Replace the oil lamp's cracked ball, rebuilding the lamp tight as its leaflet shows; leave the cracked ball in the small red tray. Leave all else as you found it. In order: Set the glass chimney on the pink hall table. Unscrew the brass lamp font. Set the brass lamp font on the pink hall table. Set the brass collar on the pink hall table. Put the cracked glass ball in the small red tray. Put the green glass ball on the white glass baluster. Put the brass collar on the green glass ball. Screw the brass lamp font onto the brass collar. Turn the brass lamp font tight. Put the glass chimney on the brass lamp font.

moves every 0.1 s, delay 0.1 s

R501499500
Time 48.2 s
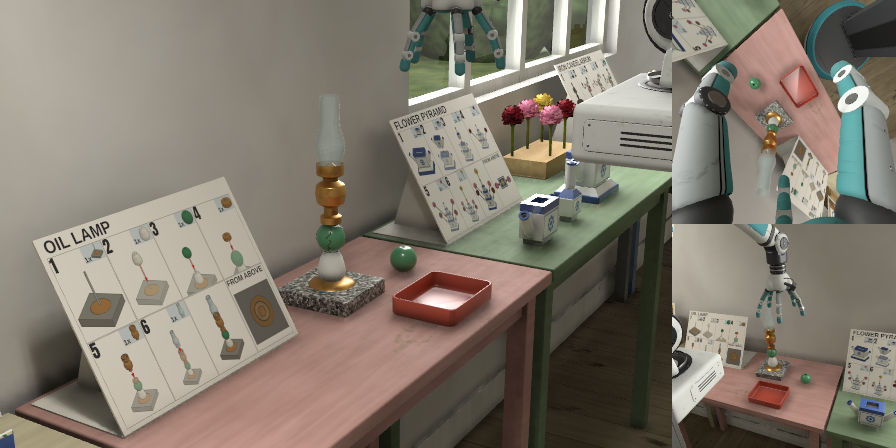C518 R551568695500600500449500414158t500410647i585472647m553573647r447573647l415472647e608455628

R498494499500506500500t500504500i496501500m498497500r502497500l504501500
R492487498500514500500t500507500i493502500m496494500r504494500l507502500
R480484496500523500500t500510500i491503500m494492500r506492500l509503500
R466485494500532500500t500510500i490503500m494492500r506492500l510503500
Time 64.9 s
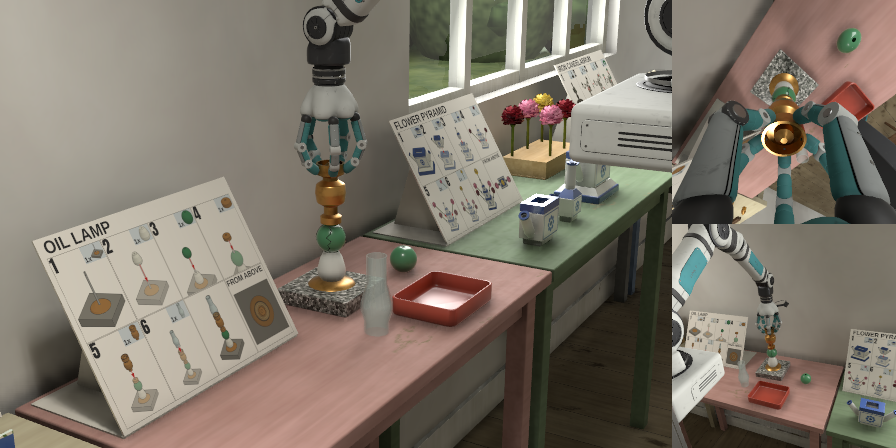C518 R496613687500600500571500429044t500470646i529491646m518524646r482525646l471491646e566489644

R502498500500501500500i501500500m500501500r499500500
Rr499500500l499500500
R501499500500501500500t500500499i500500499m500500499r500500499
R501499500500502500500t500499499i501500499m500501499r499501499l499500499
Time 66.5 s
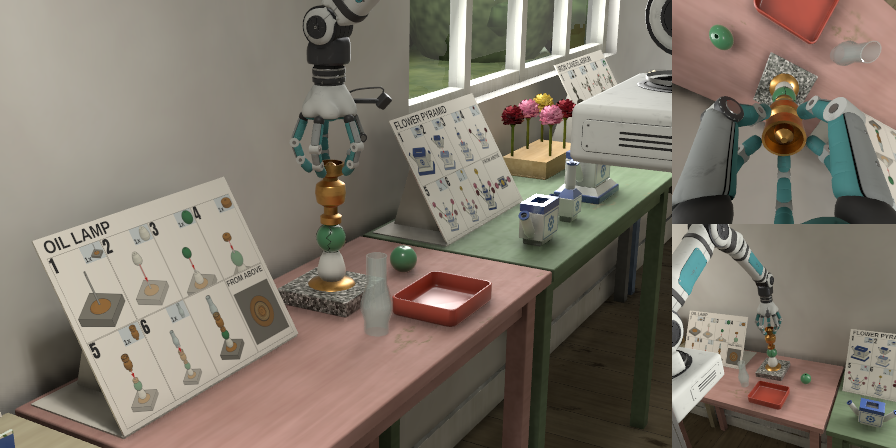C518 R496613687500600500410501457060t500462647i536488646m522531647r477531646l464488646e566489643

R501499500500550501500
R502499500500550501500
R502498500500551500500
R501499500500551500500
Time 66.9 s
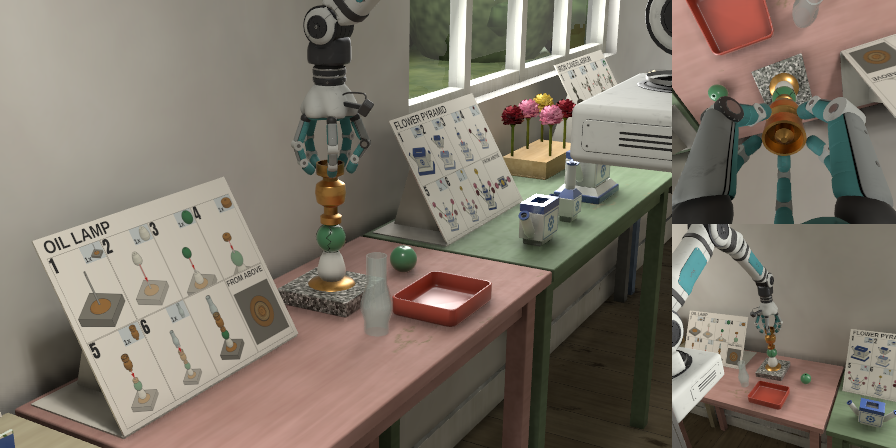C518 R496613687500600500405500532060t500462647i536488646m522531647r477531646l464488646e566489643

R501499500500551500500
R501499500500551500500
R502499501500551500500
R502499500500551501500
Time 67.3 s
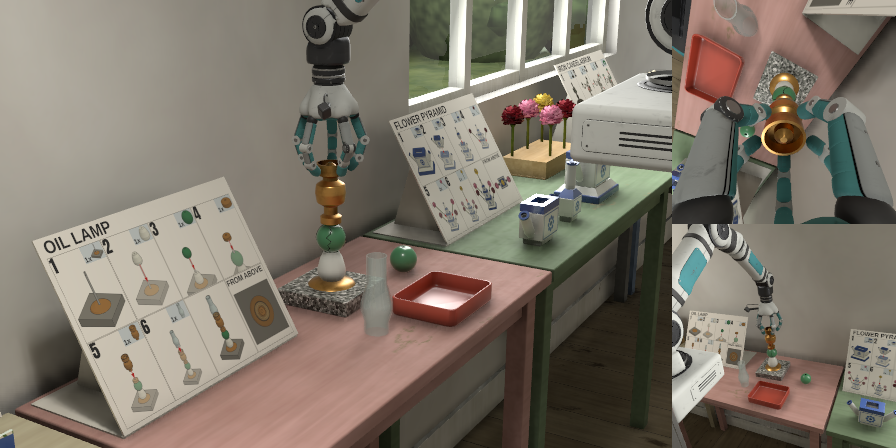C518 R496613687501600500455500589060t500462647i536488646m522531647r477531646l464488646e566489643

R502499500500551501500
R501499500500551500500
R501499500500551500500
R501499500500551500500
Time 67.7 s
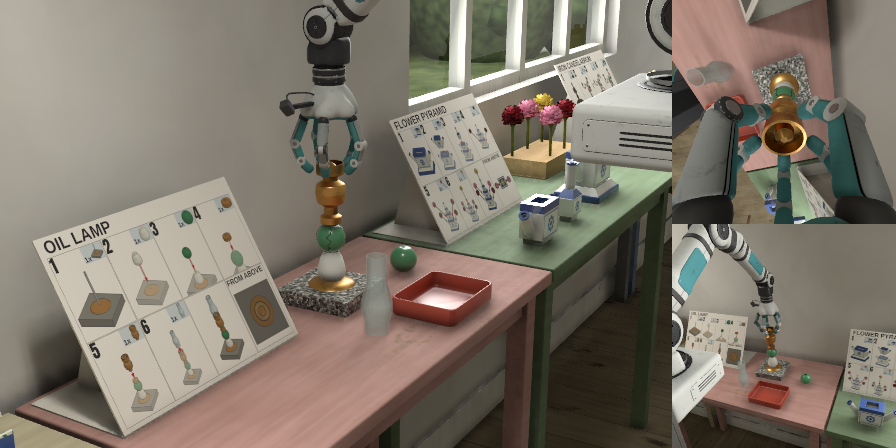C518 R496613687500600500531500595060t500462647i536488646m522531647r477531646l464488646e566489644

R502498500500541500500
R502499500500521500500
hold
hold
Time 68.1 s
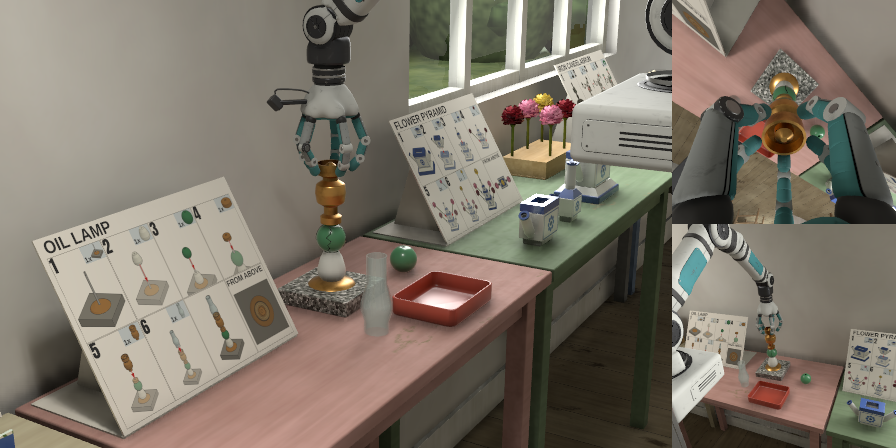C518 R496613687501600500571500570060t500462647i536488646m522531647r477531646l464488646e566489644

hold
R501498501500499501500t500503500i498501500m498497500r502498500l503501500
Rt500505500i496501500m497495500r503496500l505501500
R501498500500499500500t500505500
R501499500500498500500t500505500i496501501m497495500r503496500l505502500
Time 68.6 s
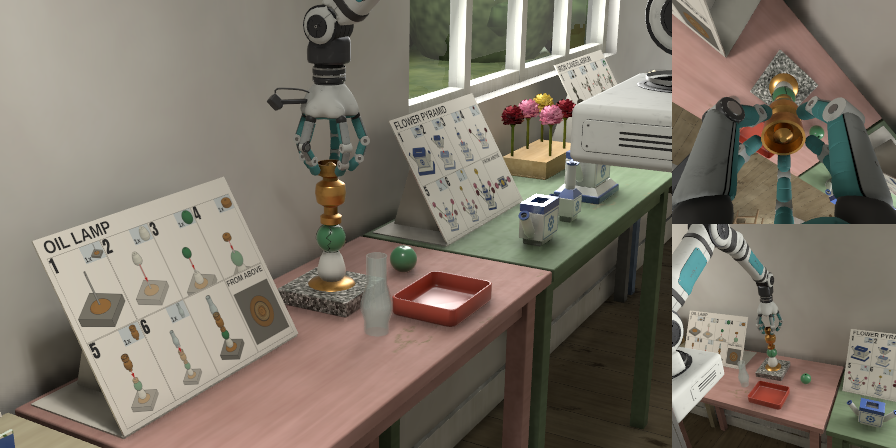C518 R496613687500600500570500571056t500465647i535489646m521529647r479530646l466489647e566489644

Rt500505500i496501501m497495500r503496500l504502500
R502499500500496500500t500503500i496502500m497495500r503496500l500501500
R502499500500478500500t500500499i494502500m499499500r499500500
R502499500500459500500t500504499i496501499m497496498r502497499l504501499
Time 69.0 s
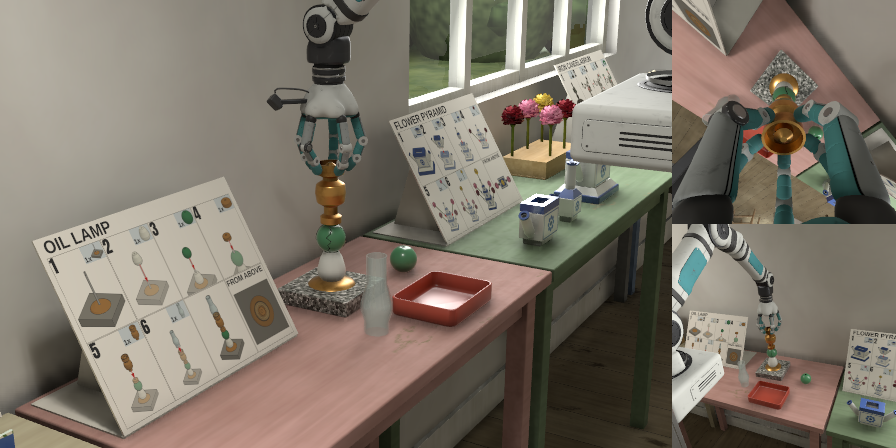C518 R496613687500600500568500574048t500469647i531490647m519525648r481526647l469490647e566489644

R502499500500450500500t500512495i487504494m491487493r509488494l515505494
R502499500500449500500t500519492i478507488m485479487r515480488l524508488
R502499500500449500500t500521490i473509485m483475484r517477485l528510485
R502498501500449500500r516478486l526509486
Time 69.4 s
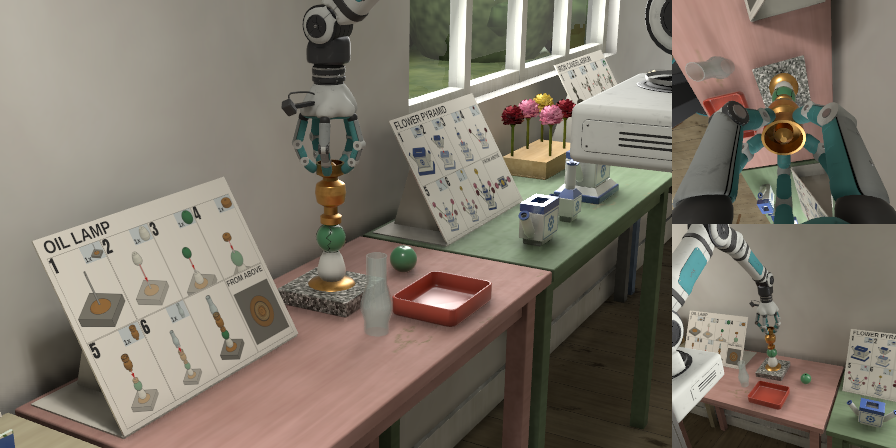C518 R496613687500600500505500600045t500470647i529490647m518525647r482525646l470490646e566489643

R502498501500449500500
R502498501500449500500
R502498501500449500500
R501498501500449500500
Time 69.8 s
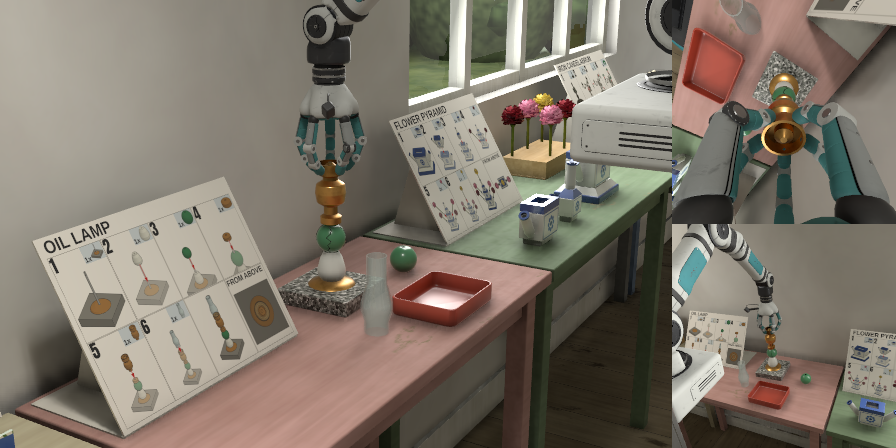C518 R496613687500600500434500575044t500470646i529490646m517524647r482525646l471490646e566489643

R501498501500449500500
R501498501500449500500
R501498501500449500500
R501497501500449500500
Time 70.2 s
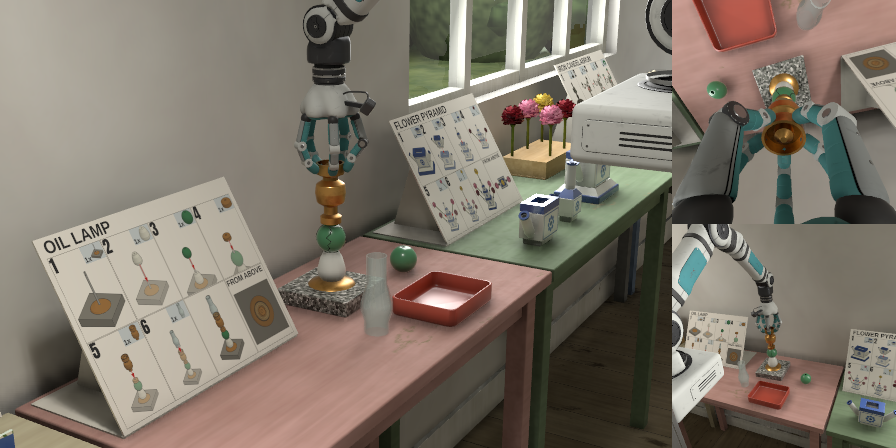C518 R496613687500600500400500508044t500470646i529490646m517524647r482525646l471490646e566489644

R501497501500449500500
R501497501500449501500
R501497501500449501500l525510487
R501497501500449500500
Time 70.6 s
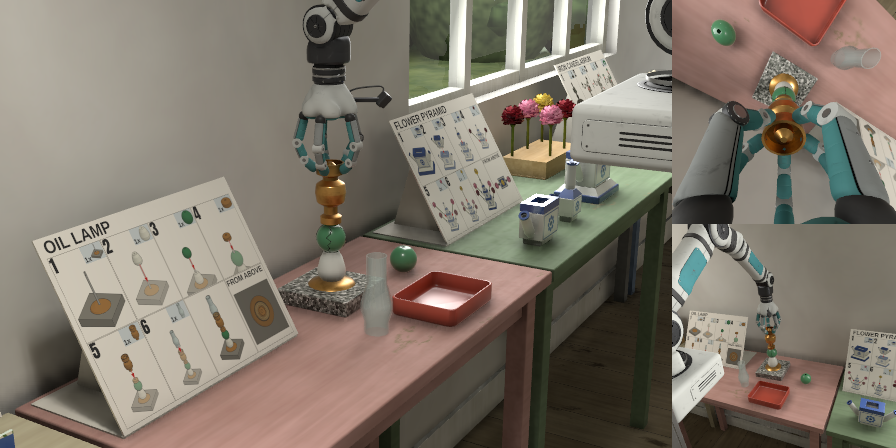C518 R496613687500600500418500443044t500470646i529490646m517524647r482525646l471490646e566489644

R501497500500449500500
R501497500500449500500
R501497500500449501500
R501497500500449501500
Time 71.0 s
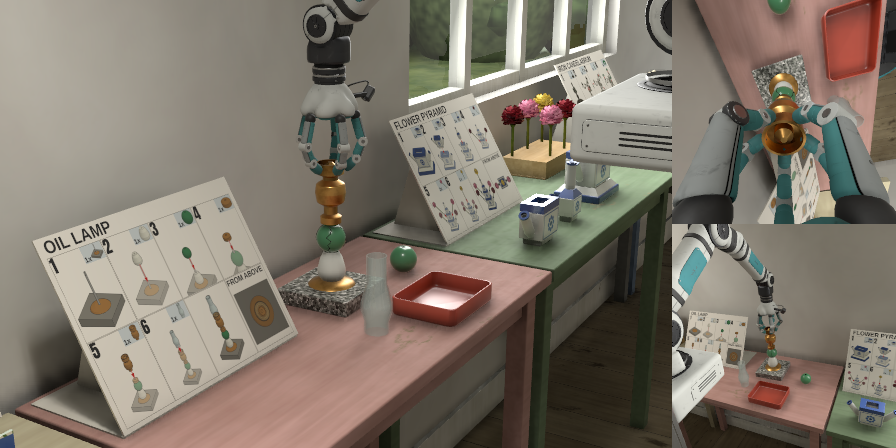C518 R496613687500600500490500400044t500470646i529490646m518524647r482525646l471490646e566489644

R501497500500449500500
R501497500500451500500
R501497500500467500500
R501497500500487500500
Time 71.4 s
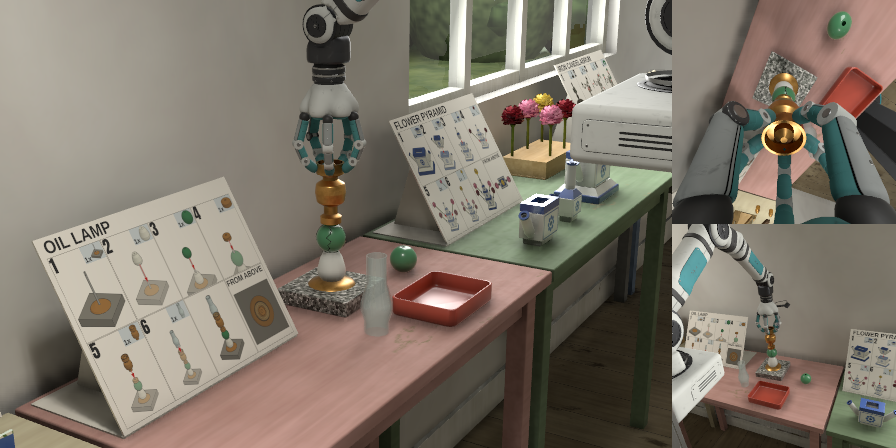C518 R496613687500600500562500421044t500470646i529490646m518524647r482525646l471490646e566489644

R501497500500497500500r515477486
hold
Rt500517492i478508489m486479488r513480489l522509489
R501498500t500507497i490504496m494491496r506491496l510504496
R501499500500501501500t500499500i500500501m500500501r500500501l500500501
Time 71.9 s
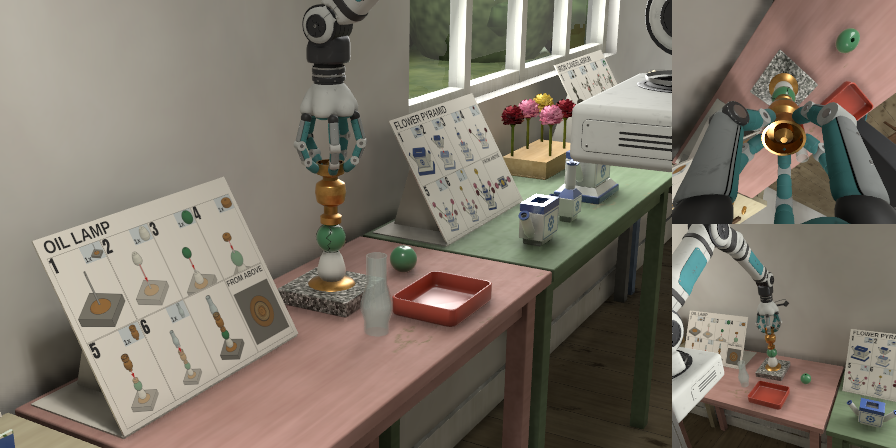C518 R496613687500600500571500429045t500470646i529490646m518525647r482525646l471490646e566489643

Ri501500500m500501500r500501500l499500500
R502500500500501500500t500499500
Ri500500499m500500499r499500499l500500499
R501500500500503500500t500498499i501499499m501501499r499501499l498499499
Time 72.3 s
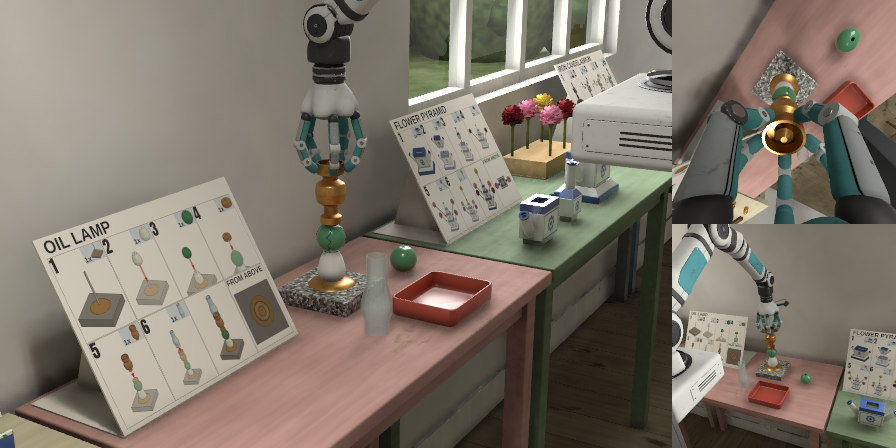C518 R496612687500600500570500428049t500468647i531490647m519526647r482527647l469490647e566489644

R502500500500519500500t500494499i505498499m504505499r496504499l494498499
R502500500500538500500t500493500i506498500m504506499r495505500l494498500
R502499500500548500500t500496501m503504500l496499501
R501499500500551500500i502500501r499501501l499500501
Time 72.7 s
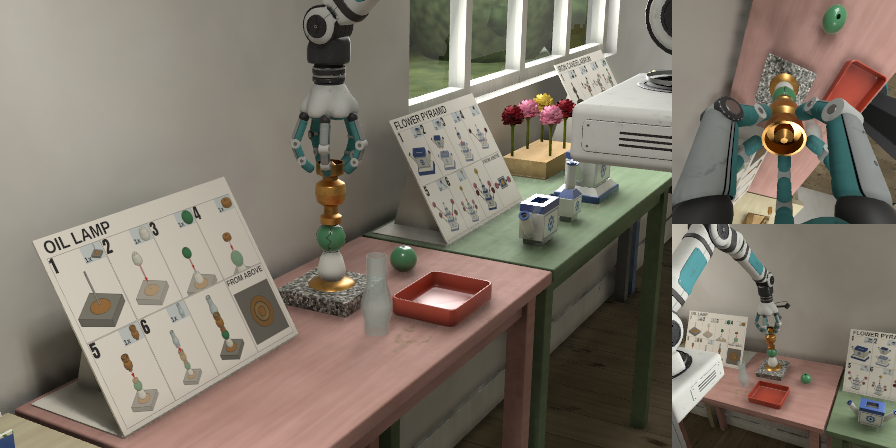C518 R496613687500600500546500411058t500463646i534488646m522530646r479530646l465489646e566489644

R501499500500551500500m500499500
R501499500500551500500
R502499500500551500500r501499500
R502499500500551500500
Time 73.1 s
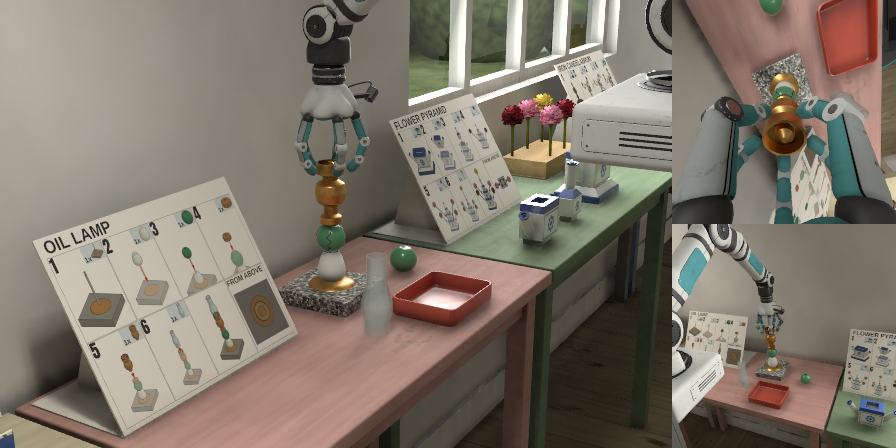C518 R496613687500600500462500408061t500462647i537488647m523531646r477531647l464488647e566489644

R501499500500551500500
R501499500500551500500
R502499500500551500500
R502499500500551500500
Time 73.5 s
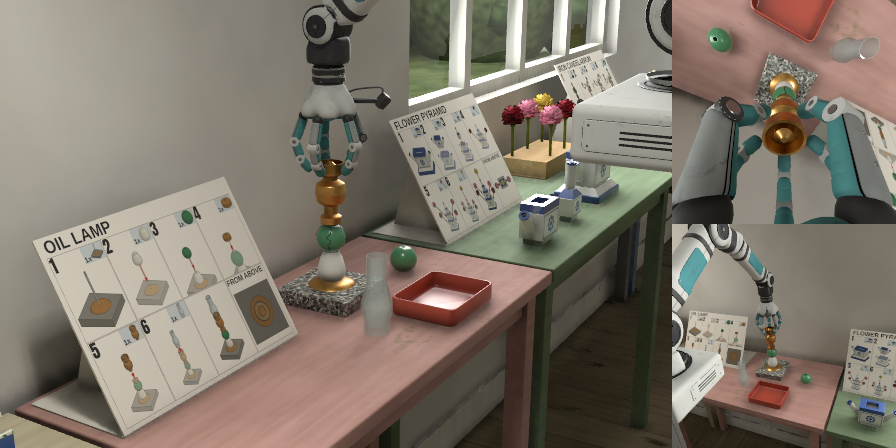C518 R496613687500600500408500461060t500462647i536488647m523531646r478531647l464488647e566489644

R501498501500551500500
R501499500500551500500
R502499500500551501500
R502499500500550501500
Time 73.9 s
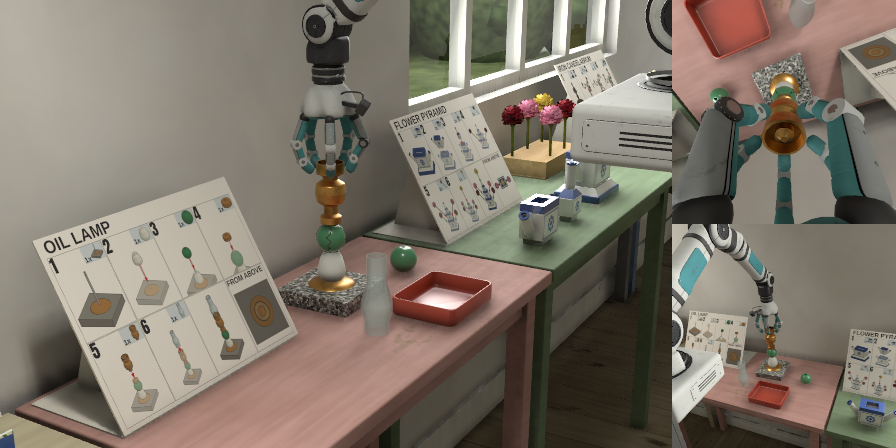C518 R496613687500600500407500537060t500462647i536488647m523531646r478531647l464488647e566489644

R501499501500550500500
R501499500500551500500
R501499500500551500500
R502499500500551500500
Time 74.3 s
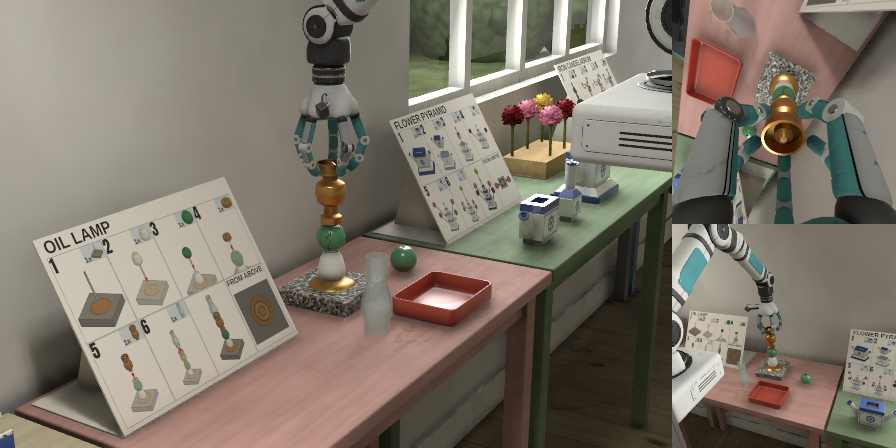C518 R496613687500600500459500591060t500462647i536488647m523531646r478531647l464488647e566489644

R502499500500551500500
R502499500500551500500
R501499500500551500500
R501499500500551500500
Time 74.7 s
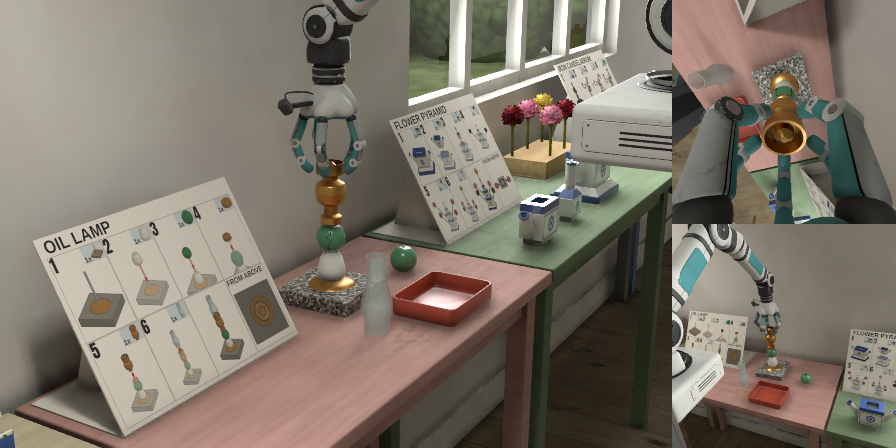C518 R496613687501600500534500594060t500462647i536488647m523531646r478531647l464488647e566489644

R501499500500537501500
R502499500500516501500
R502499500500504500500
hold
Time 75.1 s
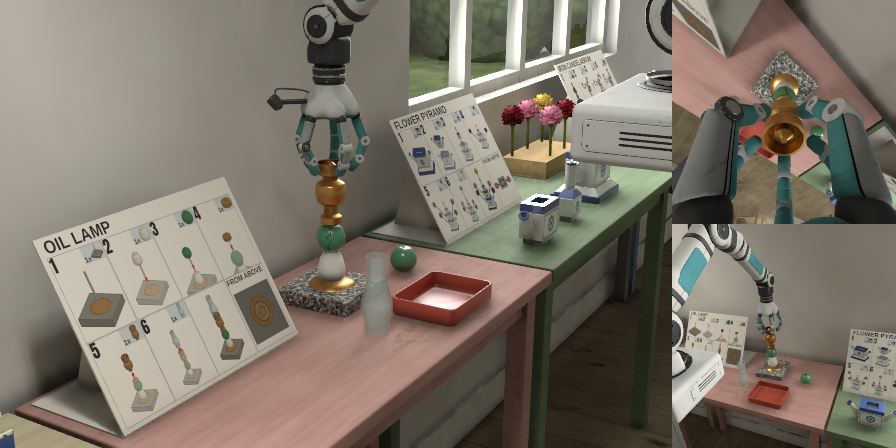C518 R496613687500600500571500571060t500462647i536488647m523531646r478531647l464488647e566489644

Rt500501500i499500500r500499500l501500500
R501498500500499500500t500505500i495502500m498498500r502496500l504501500
Rt500506500i494502500m497497500r503495500l505501500
R501498501500499500500t500506500i494502500l505502500
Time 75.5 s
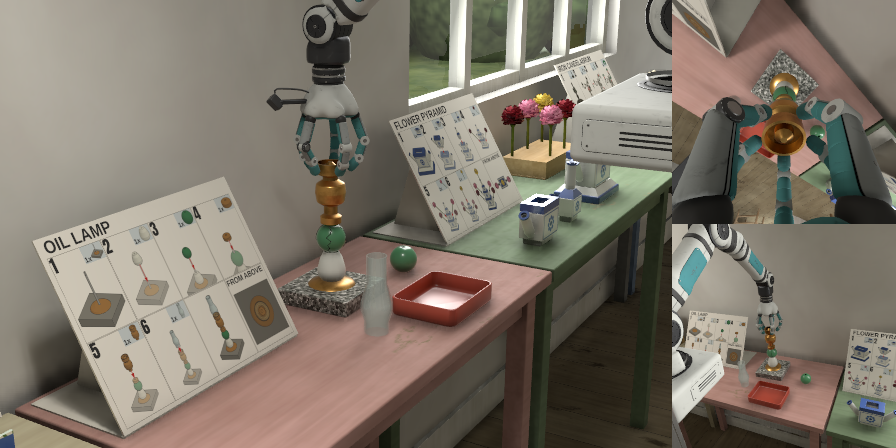C518 R496613687500600500571500571056t500465647i534489647m522530646r479529647l466489647e566489644

R502499501500498500500t500506500i494502500m497496501r503496500l505502500
R502499500t500503500i494502500m497496501r503496500l505502500
R502499500500499500500t500501499i499500499m497496500r501499500l500500499
R502499500500486500500t500500499i499500499l500500499
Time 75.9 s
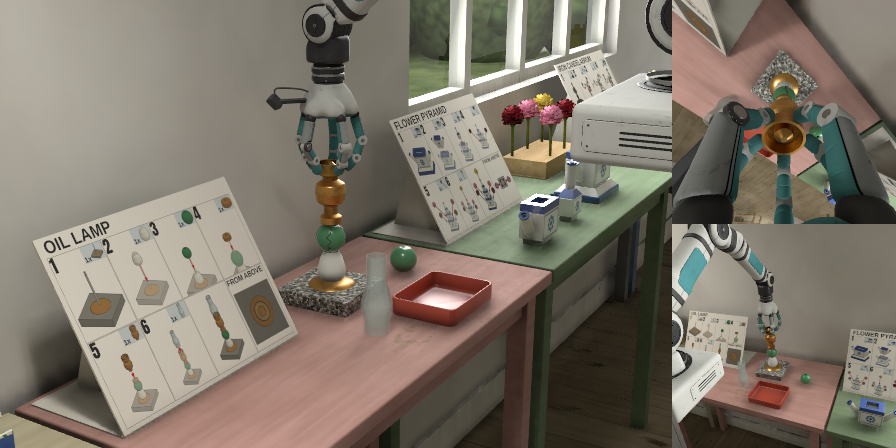C518 R496612687500600500569500572048t500469648i530490648m519527647r481526647l469490647e566489644

R502499500500465500500t500510496i486504494m493490495r508490495l512504495
R502499500500453501500t500518493i476508489m488483490r514482490l523508490
R502499500500450501500t500523489i470510484m484477485r518476485l529510485
R502498501500449500500t500522490i471509484l527510486
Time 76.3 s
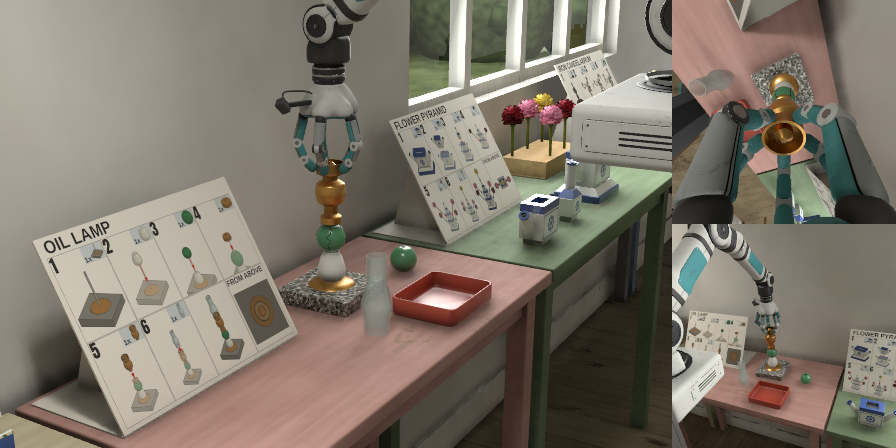C518 R496613687500600500523500597045t500470647i529491647m518525647r482525647l471490646e566489643

R501498501500449500500t500521490r516476485
R501498501500449500500
R501498501500449500500
R501498501500449500500
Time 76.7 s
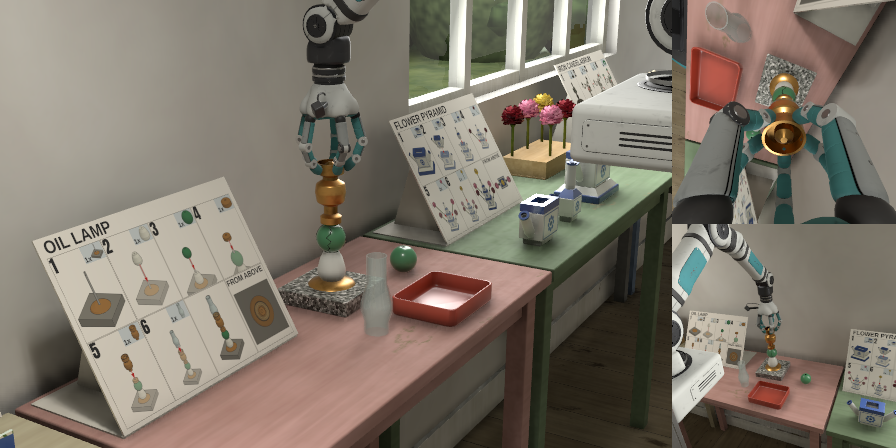C518 R496613687500600500448500586044t500471647i529491647m518525646r482525647l471490646e566489643

R501498501500449500500
R501498501500449500500
R501498501500449501500
R501498501500449501500
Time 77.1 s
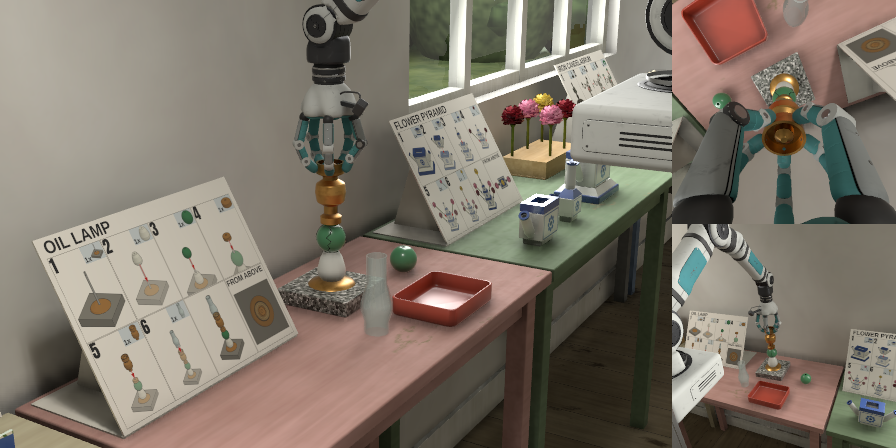C518 R496612687500600500403500525044t500471647i529491647m518525646r482525647l471490646e566489643

R501497501500449500500
R501497501500449500500
R501497501500449500500
R501497501500449500500
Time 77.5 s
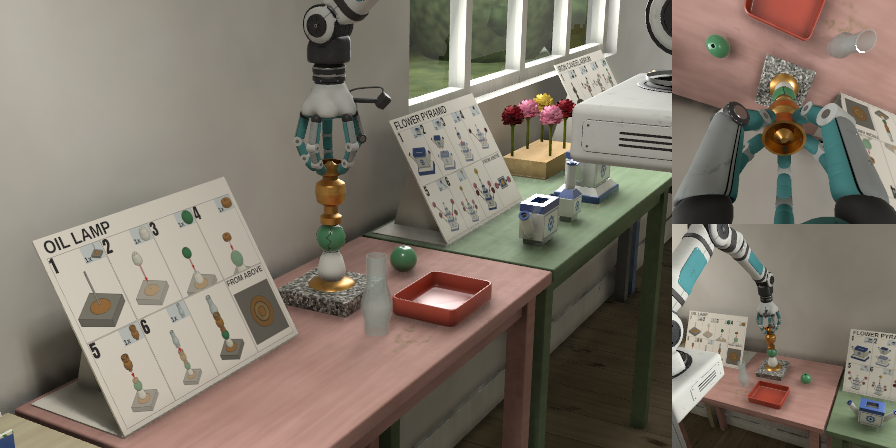C518 R496612687500600500413500450044t500471647i529491647m518525646r482525647l471490646e566489643

R501497500500449500500
R501497500500449501500
R501497500500449501500
R501497500500449500500
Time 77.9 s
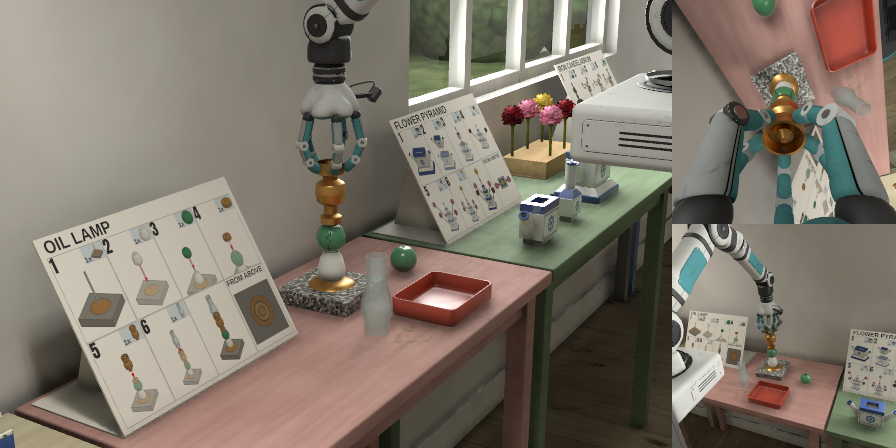C518 R496612687500600500473500404044t500471647i529491647m518525646r482525647l471490646e566489643

R501497500500449500500
R501497500500449500500m485476485r515475485
R501497500500449500500
R501497500500458500500
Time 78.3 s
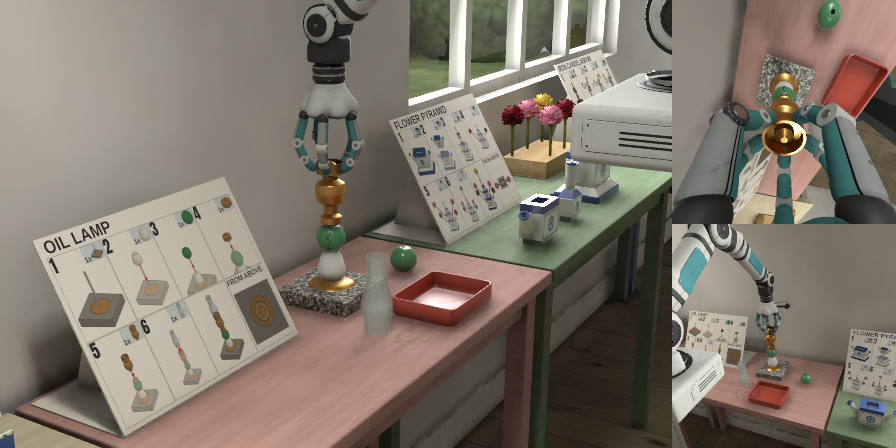C518 R496612687500600500548500412044t500471647i529491647m518525646r482525647l471490646e566489643

R501497500500479500500
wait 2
R501498500t500517493i477508489m488480489r512480489l521508490
R501499500t500507498i491503497m495492497r505492497l508503497
R501499500500501500500t500499500i500500501m500500501r500500501l500500501
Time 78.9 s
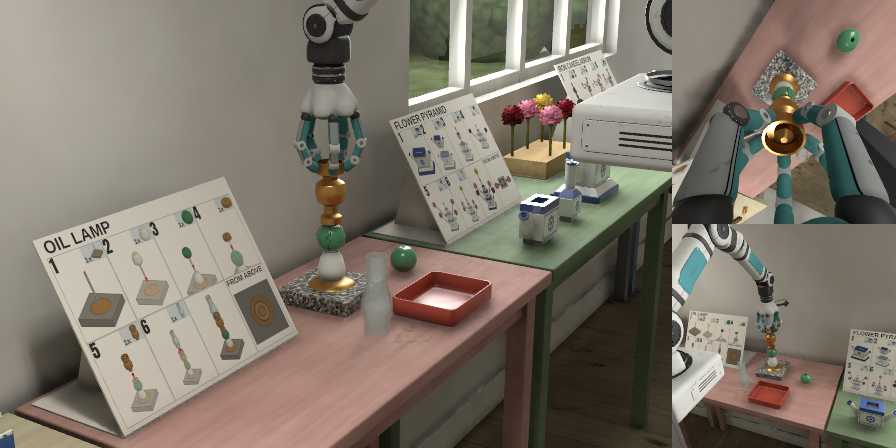C518 R496612687500600500570500429044t500471647i529491647m518525646r482525647l471490646e566489643

Ri501500500m500501500r499500500l499500500
R502500500500501500500t500499499m500500499r499500499
R502501500500505500500i500500499m500500499r499500499l500500499
R502500500500523500500t500498499i502499499m501501499r498501499l498499499
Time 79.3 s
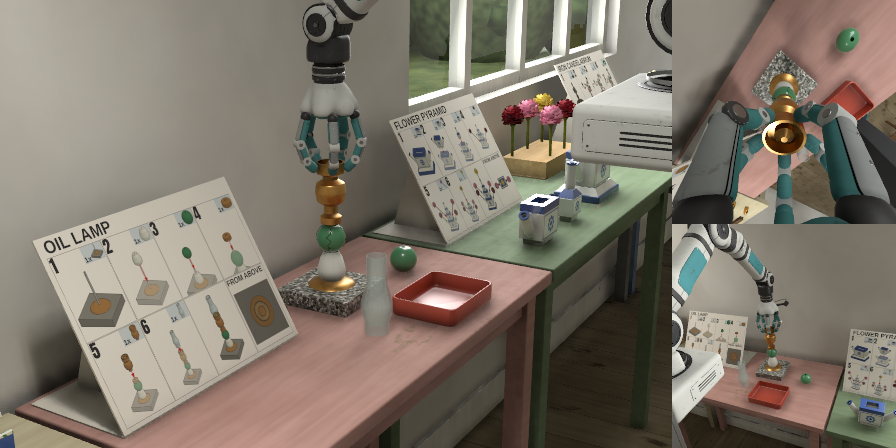C518 R496612687500600500570500428049t500469647i531490648m519527647r481527647l469490647e566489643

R502500500500541500500t500493500i506498499m503505500r496504500l494498500
R501499500500549500500t500493500i507498499m504505500r496505500l493498500
R501499500500551500500i504499500m502503500r498503500l496499501
R502499500500551500500t500499500l499500500
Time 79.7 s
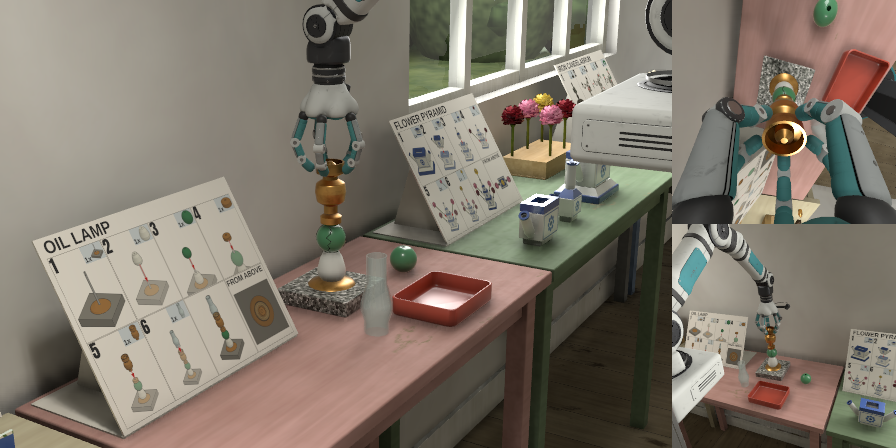C518 R496612687500600500525500403058t500463646i535489647m521530647r478530647l465488646e566489644

R502499500500551500500
R501499500500551500500
R501499500500551500500
R502499500500551500500
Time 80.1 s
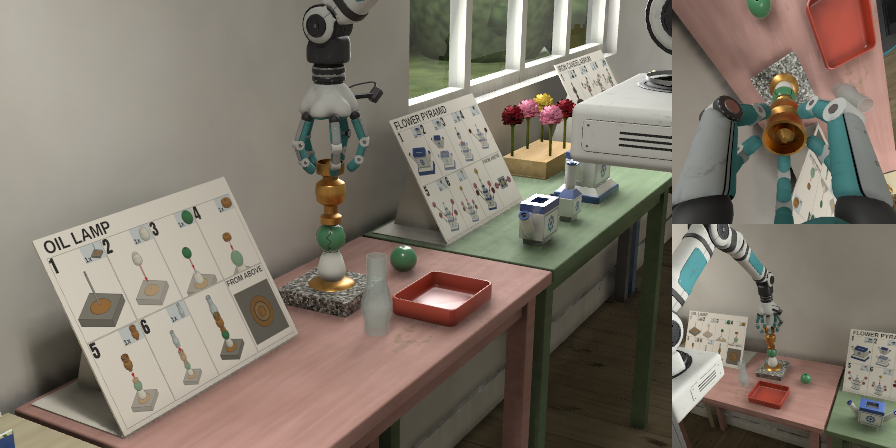C518 R496612687500600500450500414061t500462646i537488647m522531647r477531647l463488646e566489644

R502499500500551500500
R501499500500551500500
R501499500500551500500
R501499500500551500500
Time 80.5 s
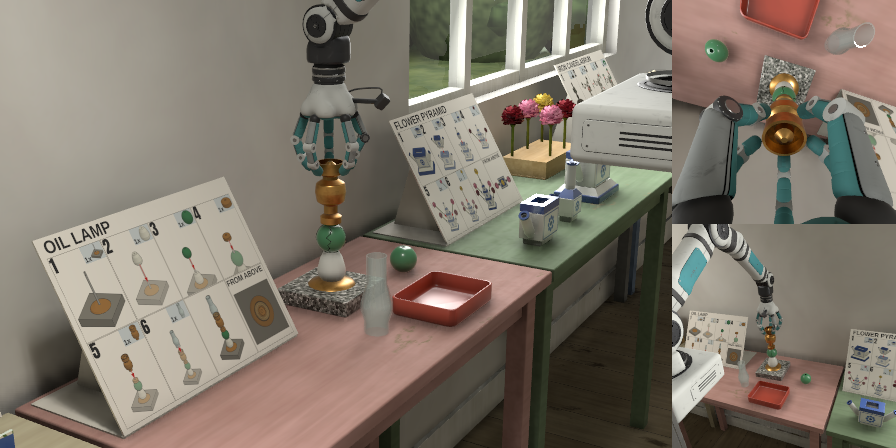C518 R496613687500600500404500474061t500462646i537488647m522531647r477531647l463488646e566489644

R502499500500550500500
R502499500500550500500
R502498501500551500500
R501498501500551500500
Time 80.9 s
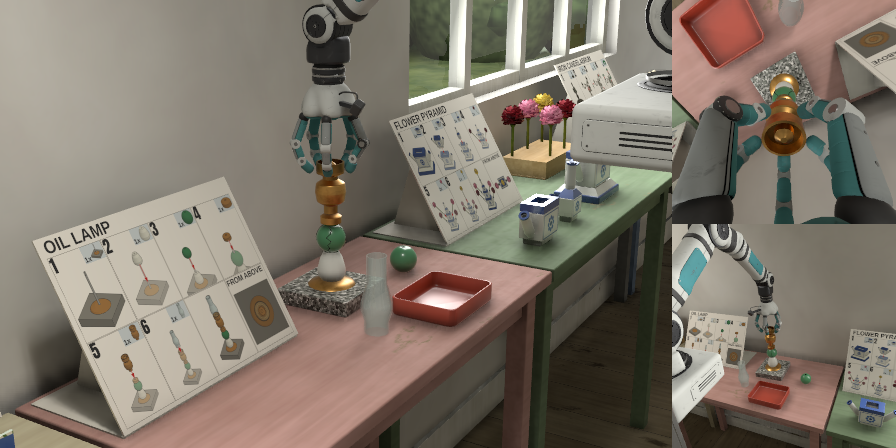C518 R496613687500600500412500548061t500462646i537488647m522531647r477531647l463488646e566489644

R501499500500551500500
R501500500500551500500
R502499500500551500500
R502499500501551500500
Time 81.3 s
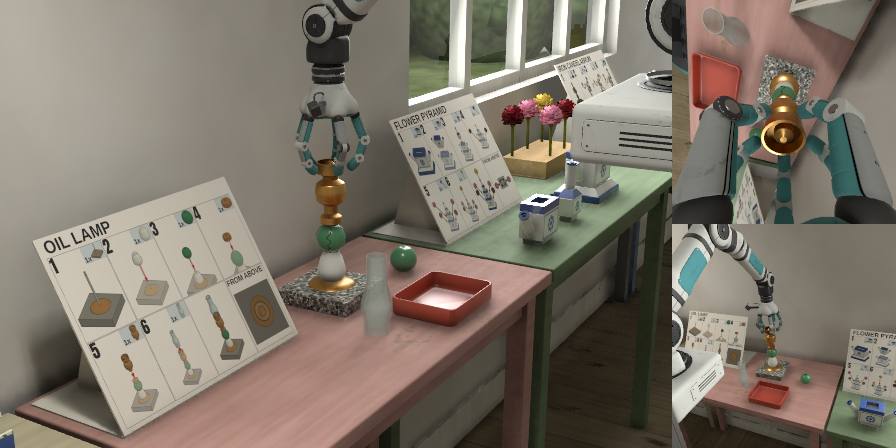C518 R496613687501600500471500596061t500462646i537488647m522531647r477531647l463488646e566489644

R502499500501551500500
R501499500500551501500
R501499500500549501500
R501499500500533500500
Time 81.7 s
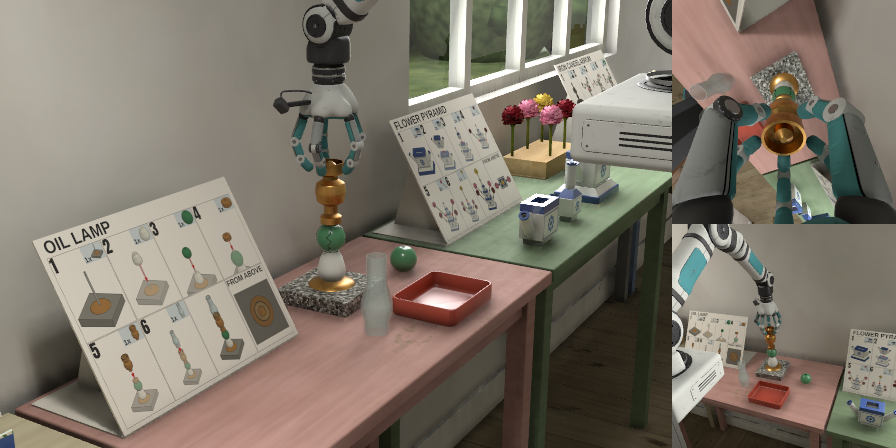C518 R496612687500600500547500588061t500462646i537488647m522531647r477531647l463488646e566489644

R501499500500513500500
hold
hold
R502498500i499500500m499499500r501499500l501500500
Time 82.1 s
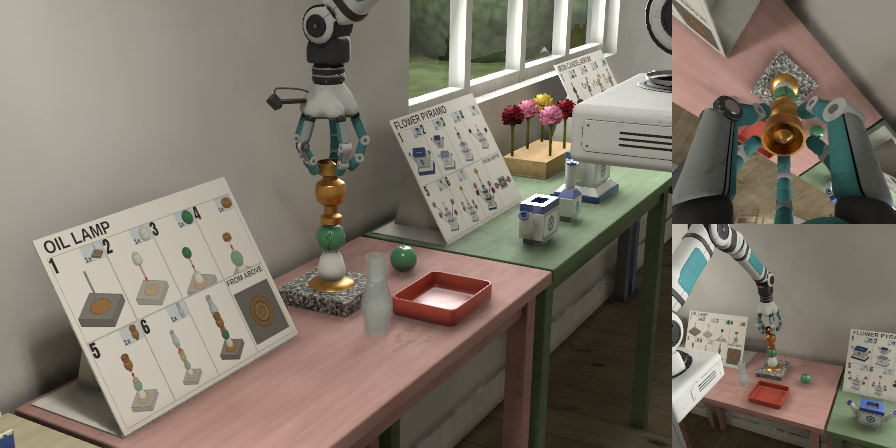C518 R496613687500600500571500571061t500462646i537488647m522531647r477531647l463488646e566489644

R502498500500499500500t500504500i495501500m497496500r503496500l504501500
hold
R502499500500499500500t500504500i495502500m497496500r503496500l504501500
R502499500500498500500t500504500i495502500m497496500r503496500l504501500
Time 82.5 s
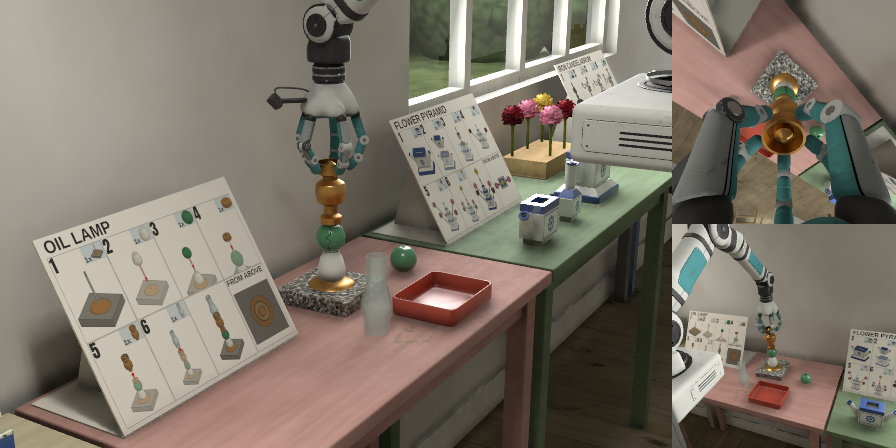C518 R496612687500600500570500571053t500465646i533489647m520528647r480528647l467489646e566489643

R501499500500495500500t500504500i495502500m497496500r503496500l504501500
R501499500500478500500t500504500i499500500m500499500r503496500l504502500
R502499500500459500500t500503499i495501498m497495498r503496498l504502498
R502499500500451500500t500510496i484505493m491486493r509488493l514505494
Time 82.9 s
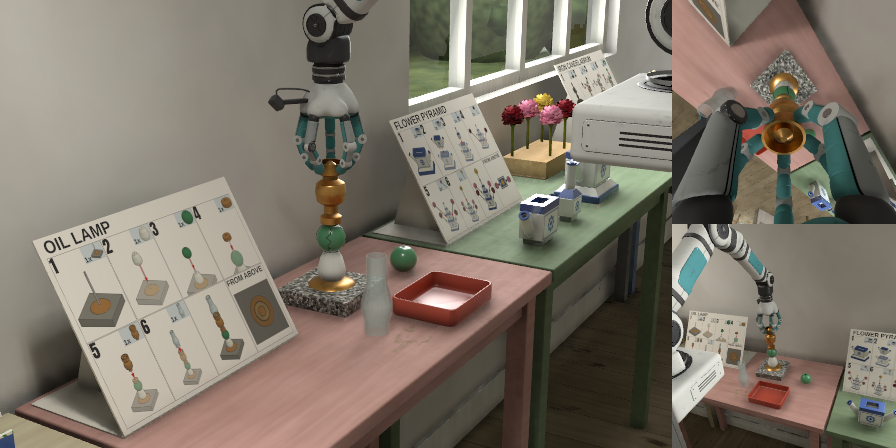C518 R496612687500600500551500586048t500468647i531490647m518527647r481525647l469490647e566489643

R501499500500449500500t500517492i475508487m485478487r515480487l523508488
R501498500500449500500t500519491i472509485m484476485r516478486l525508487
R502498500499449500500l525508487
R502498500499449500500i474509486m485477486
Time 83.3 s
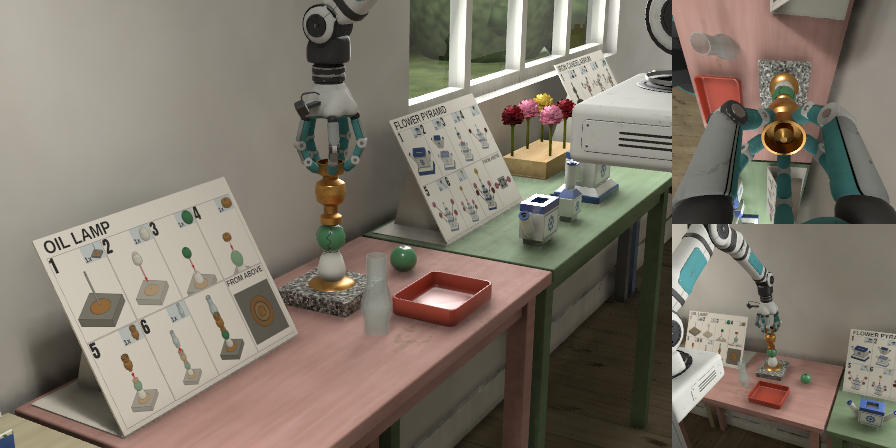C518 R496612687500600500477500597044t500469646i529491646m517525646r482524646l471491646e566489643

R502498500500449500500
R502497500500449500500
R502497500500449500500
R502497500500449500500
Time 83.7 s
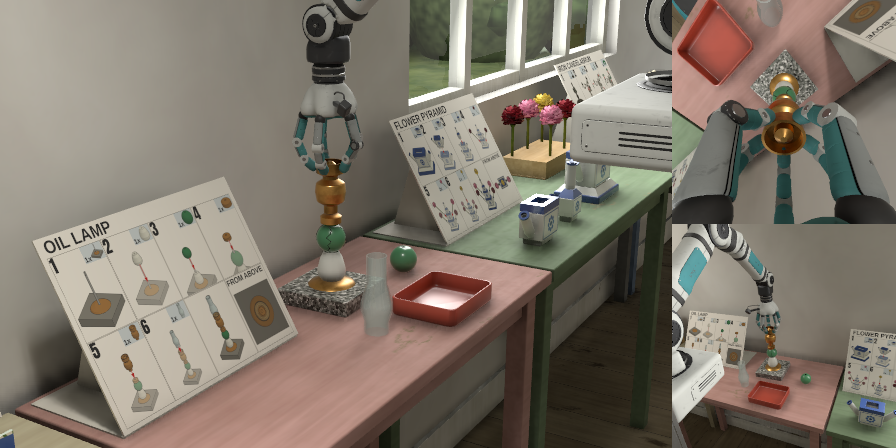C518 R496612687500600500415500553044t500469646i529491646m517525646r482524646l471491646e566489643

R502497500500449500500
R502497500500449500500
R502497500500449500500
R502497501500449500500
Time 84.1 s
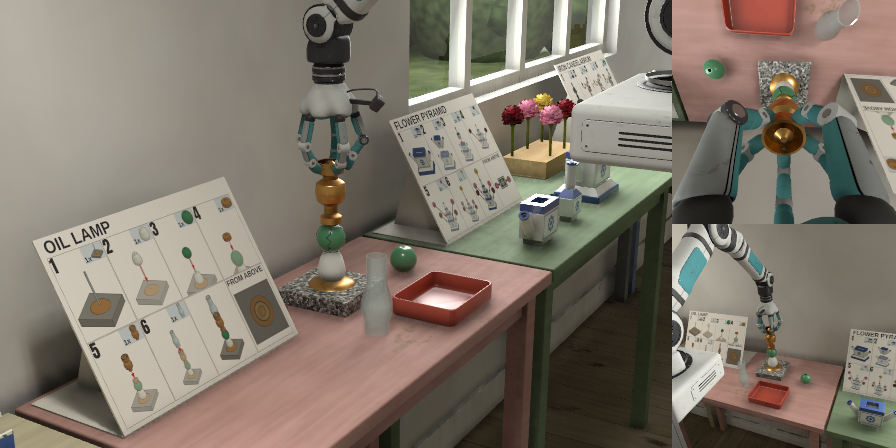C518 R496612687500600500402500479044t500469646i529491646m517525646r482524646l471491646e566489643

R502497501500449500500
R502497501500449500500
R502497501500449500500
R502497501500449500500m486476486l525507487
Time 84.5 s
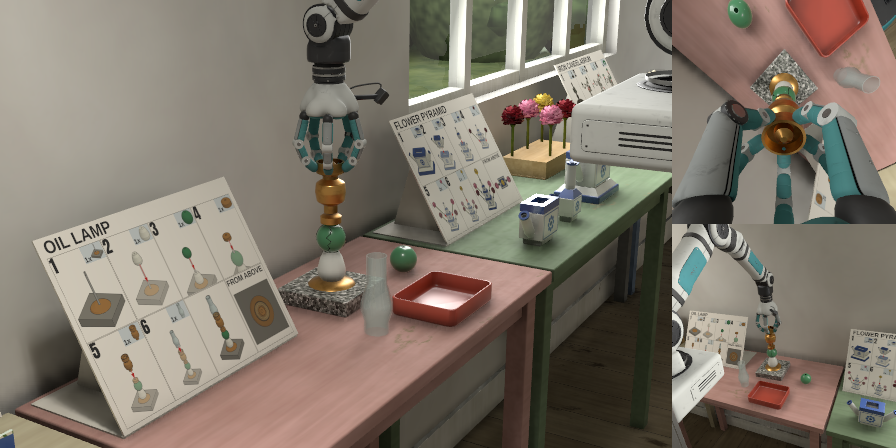C518 R496612687500600500445500416044t500469646i529491646m517525646r482524646l471491646e566489643

R502497501500449500500
R502497501500449500500
R501497500500449500500
R501498500500449500500
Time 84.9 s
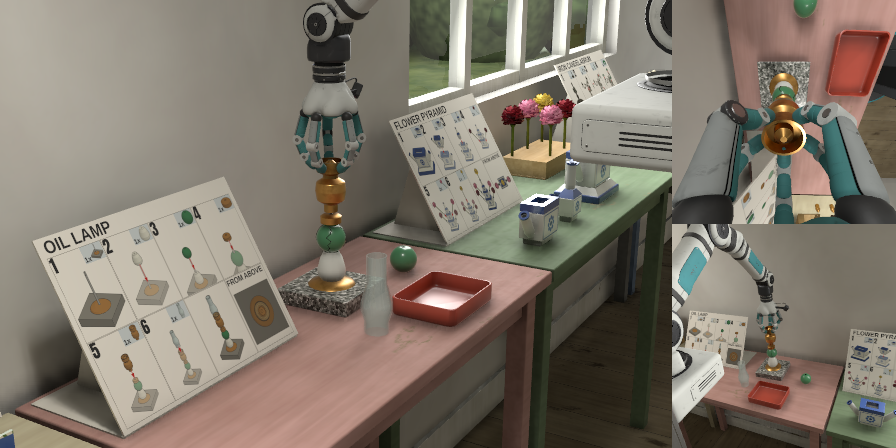C518 R496612687500600500519500402044t500469646i529490646m517525646r482524646l471491646e566489643

R501498500500451500500
R502497500500467500500
R502495500500487500500
hold
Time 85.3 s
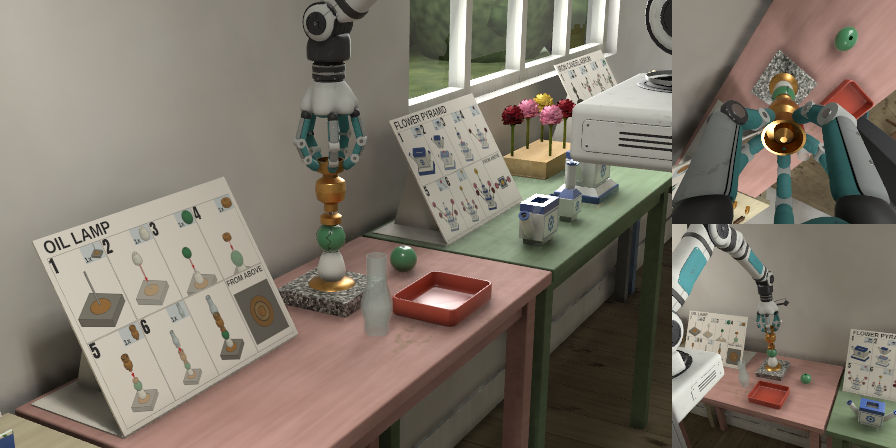C518 R496611687500600500570500429044t500469646i529490646m517525646r483524646l471491646e566488643

hold
hold
R504491501500501501500
R508484503500504501500
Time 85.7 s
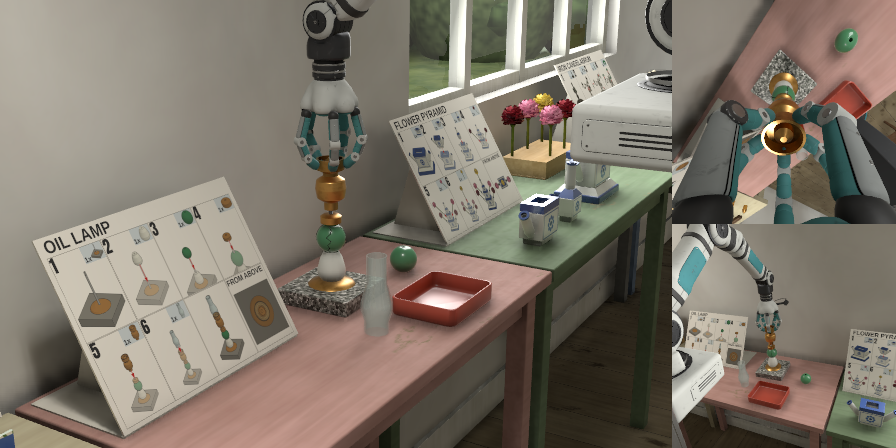C518 R496611687500600500570500429044t500469646i529490646m517525646r482524646l471491646e566488643

R521488508500507500500m487476486r516480487l525506487
R534500512500510499500
R542510515500511500500
R545515517500510500500
